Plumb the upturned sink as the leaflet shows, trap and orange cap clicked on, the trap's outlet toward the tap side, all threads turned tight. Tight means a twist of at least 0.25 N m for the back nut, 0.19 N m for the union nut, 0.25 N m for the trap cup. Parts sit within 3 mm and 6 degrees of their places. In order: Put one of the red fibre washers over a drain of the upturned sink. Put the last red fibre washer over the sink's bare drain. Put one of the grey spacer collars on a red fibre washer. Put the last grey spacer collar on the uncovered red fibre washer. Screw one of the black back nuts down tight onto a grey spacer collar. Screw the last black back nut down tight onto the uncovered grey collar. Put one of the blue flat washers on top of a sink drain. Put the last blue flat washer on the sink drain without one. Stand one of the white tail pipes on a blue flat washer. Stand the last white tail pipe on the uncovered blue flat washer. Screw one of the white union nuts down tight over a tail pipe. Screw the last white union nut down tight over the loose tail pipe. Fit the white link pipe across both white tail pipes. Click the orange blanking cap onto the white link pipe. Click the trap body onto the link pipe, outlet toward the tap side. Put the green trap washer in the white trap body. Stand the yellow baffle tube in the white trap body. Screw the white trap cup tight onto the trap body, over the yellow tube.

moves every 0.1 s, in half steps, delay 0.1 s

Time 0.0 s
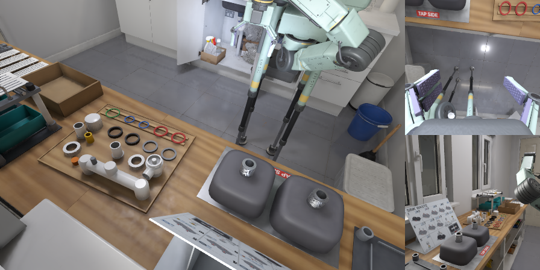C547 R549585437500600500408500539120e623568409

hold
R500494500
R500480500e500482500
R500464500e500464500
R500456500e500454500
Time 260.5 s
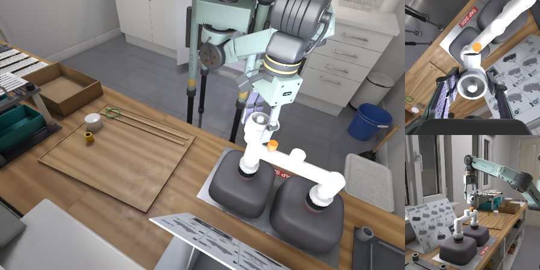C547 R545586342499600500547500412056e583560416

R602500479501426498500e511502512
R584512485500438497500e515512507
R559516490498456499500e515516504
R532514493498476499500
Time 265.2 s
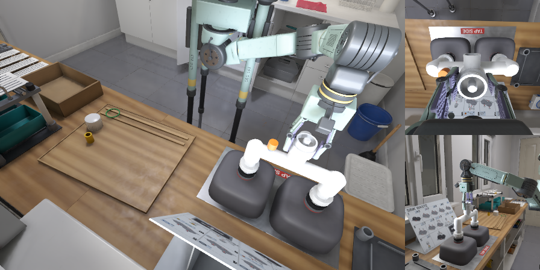C547 R568598337500600500588500452056e590567419

R500506500
R500504500
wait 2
R500502500
R500500500500500500512
hold
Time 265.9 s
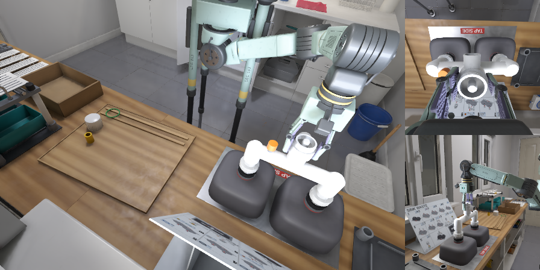C547 R568599337500600500588500452056e591568420

hold
hold
hold
hold
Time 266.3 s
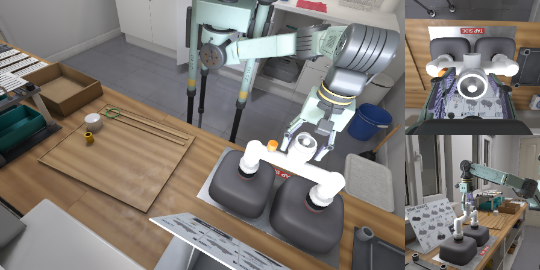C547 R568598337500600500588500452068e591568420

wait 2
R500488500
R500472500
R500452500
R497438500
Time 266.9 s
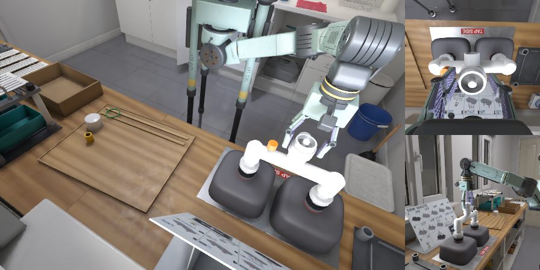C547 R568595337500600500588500452068e590566419

R483432504
R460434510500500500503e472474487
R428454523e481482492
R401478534e488486498
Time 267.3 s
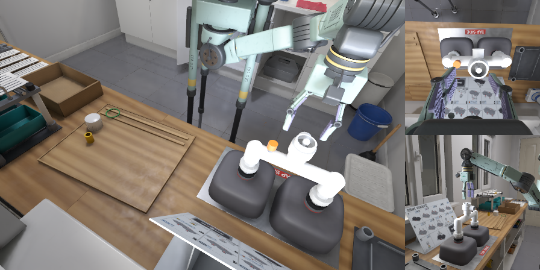C547 R562581339499600500588500452068e584560417

R386502545e498500496
R386518550e503508497
R391534557
R397542560
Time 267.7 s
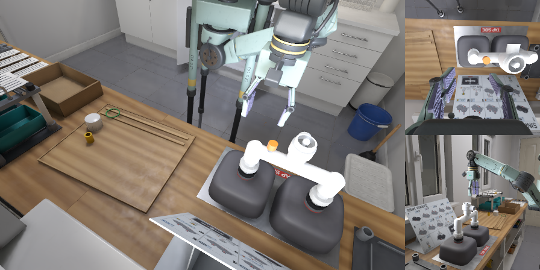C547 R536583350501600499588499452071e584560417

R402548563e505518488
R402552566e501520483
R406556567
R404558570
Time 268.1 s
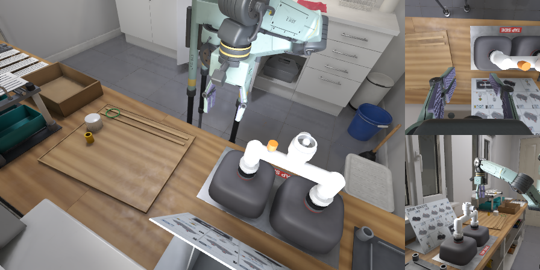C547 R515594364501600499588499452071e584562415

R408556569
R408556569e475502474
R408556569e468524452
R408556569e459524447
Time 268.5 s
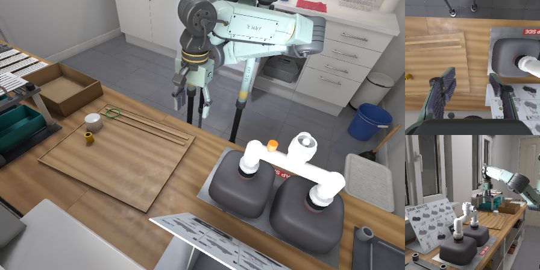C547 R498604377501600499588499453071e580562412

R406556567e447530439
R406556570e434526439
R406554567e425524439
R407552566e414528440
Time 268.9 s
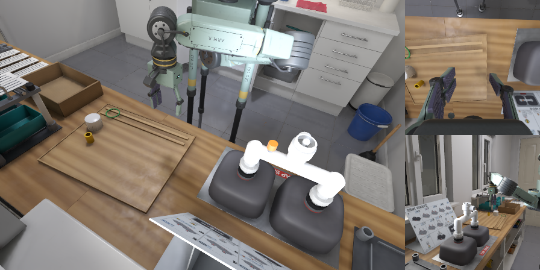C547 R478616391501600499588499453071e569567399

R403552568e403520447
R403552565e397510457
R406550564e387528457
R405550566e382532463
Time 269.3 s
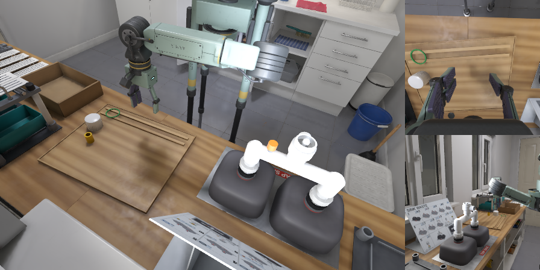C547 R455628407501600499588499453071e542572385

R400552565
R402550563
R401548561
R401548561
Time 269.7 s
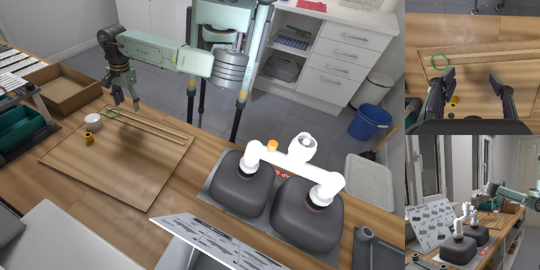C547 R437638420501600500588499453071e522575382

R413542553
R428534544
R449524530
R467514517
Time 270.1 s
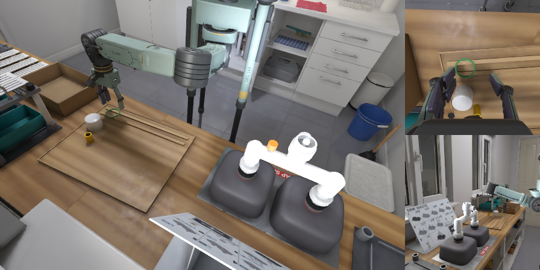C547 R419646431501600500588499452071e499577385

R485506506
hold
hold
hold
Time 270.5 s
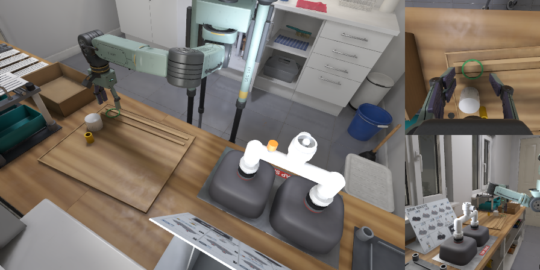C547 R416648432500600500588500453071e494578386

hold
R498512499
R497524500
R499538502e494526495
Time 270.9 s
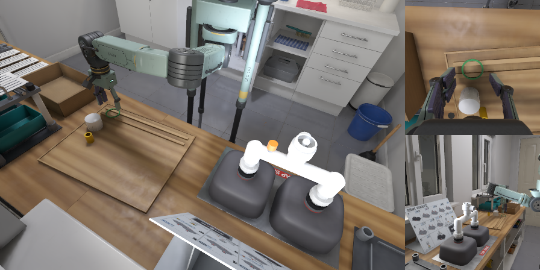C547 R416650432500600500588500453071e494579386

R500542500
R500536500
R500524500
R502512501
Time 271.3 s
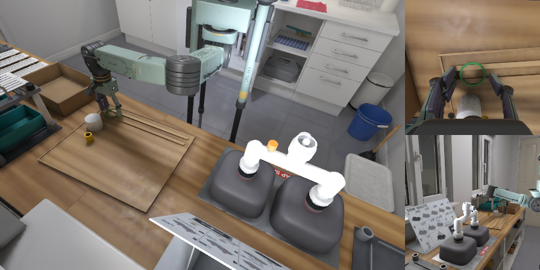C547 R416657432500600500588500453071e493583385

hold
R500500500
R500500500500500500484
hold
hold
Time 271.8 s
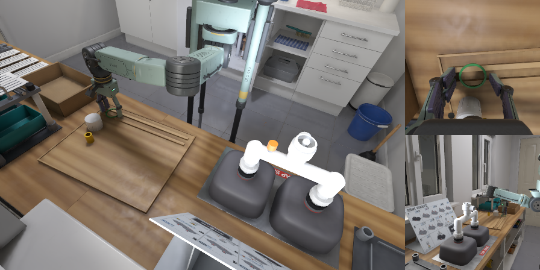C547 R416658432500600500588500452071e493584385

hold
hold
hold
hold
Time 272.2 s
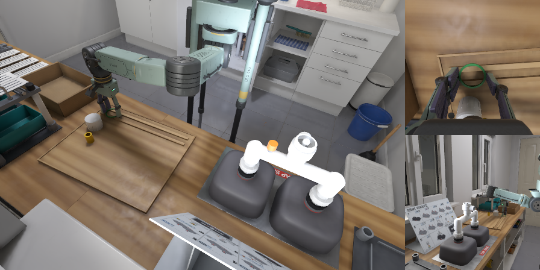C547 R416658432500600500588500452057e493584385

R500502500500500500497
R500502500500500500497
R500502500500500500497
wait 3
R500488500
R503474497
R515450489
R530430481
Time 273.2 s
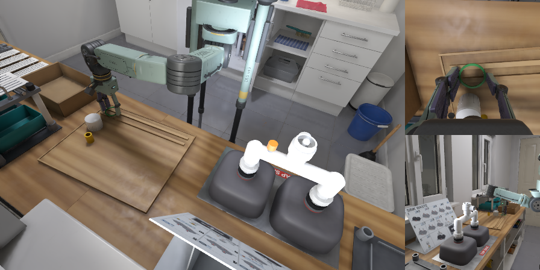C547 R417654431500600500588500452057e493582385

R553420466
R573422451
R585428443
R590436440
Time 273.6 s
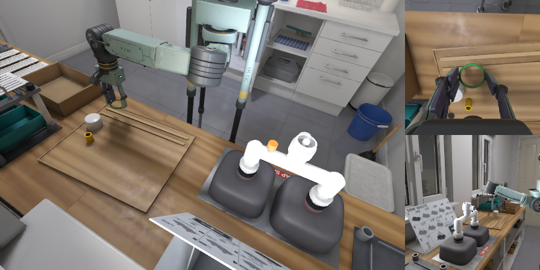C547 R432636422499600500588501453057e514573383

R594442438e613494499
R597446435
R597450435
R597452435
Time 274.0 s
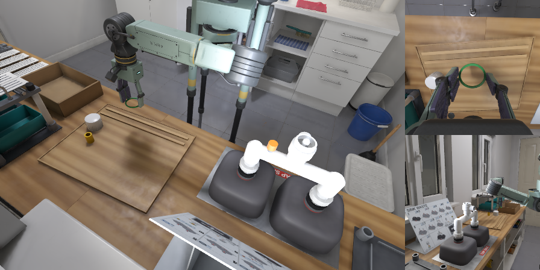C547 R449625410499600500588501452057e533572384

R600452435
R600452435e595514528
R598452434
R598454434e586496544
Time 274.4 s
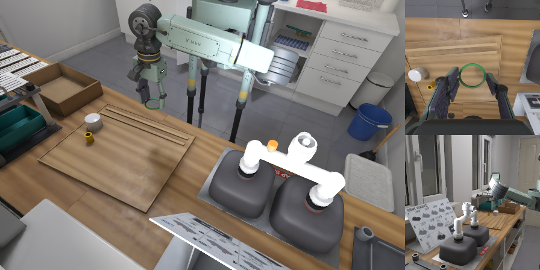C547 R470615396499600500588501452057e556574389

R599454432e581480556
R600452435e571482555
R598452437e565476560
R601452434e554482554
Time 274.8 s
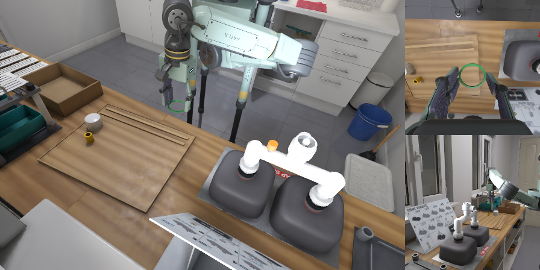C547 R494603381499600500588501452057e577571403

R598454434e541482548
R598454434e534474550
R600454435e526478540
R600454435
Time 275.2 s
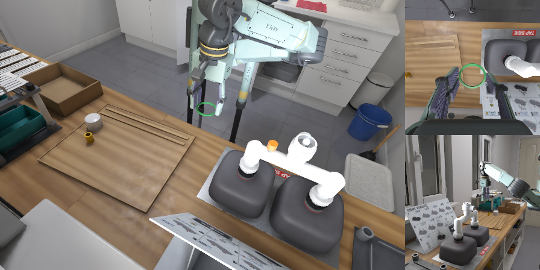C547 R515593367499600500588501452057e585567413

R601456434e511478527
R602458435e505470528
R605460435e500478518
R608468434e495486506
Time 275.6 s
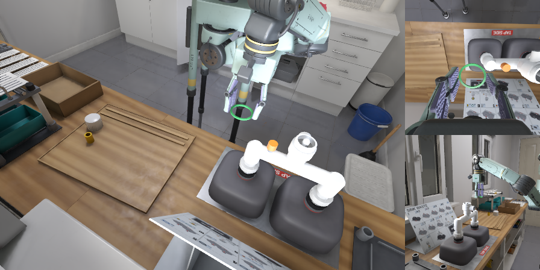C547 R534585356499600500588501452057e587564417

R608480434e492486504
R606492440e491488498
R598506447e495498493
R580518458
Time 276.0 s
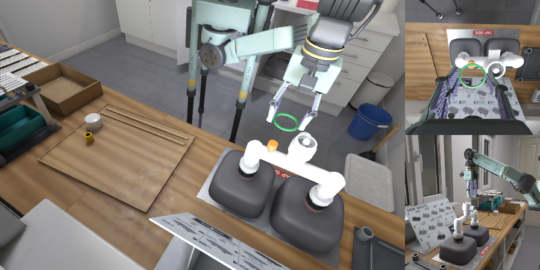C547 R557581343499600501588501452057e585561418

R554522470
R532518480
R513510490
hold
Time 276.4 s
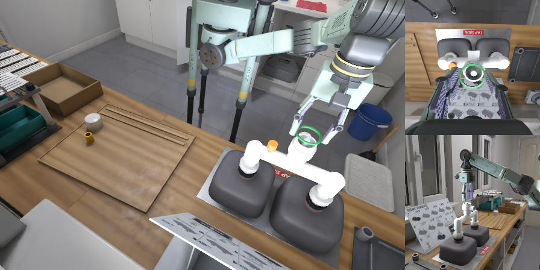C547 R568585337499600500588501452057e586563416

hold
hold
hold
R502510501492500504500
R503518503485500508500
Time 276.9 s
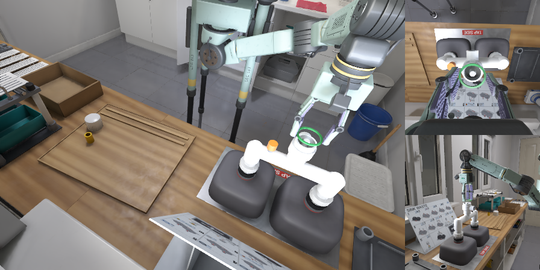C547 R568585337500600499588500452057e586563416

R505518504484500510500
R500512503485500508500
R499506502
R500504500
